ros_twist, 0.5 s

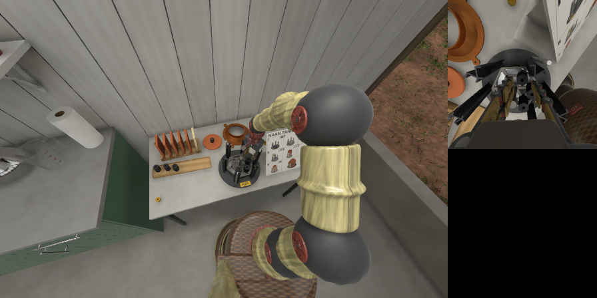R 501 51 146, 0 0 -100, -68 -73 0, 42. Base. Camera 47 194 924, 54 1 -84, 3 -100 0

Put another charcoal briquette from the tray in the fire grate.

twist: {linear: {x: -0.007, y: 0.087, z: 0.169}, angular: {x: 0.00, y: 0.00, z: -0.20}}
gripper: {position: 0.042}
cmd_vel: {linear: {x: 0.000, y: 0.000}, angular: {z: 0.000}}
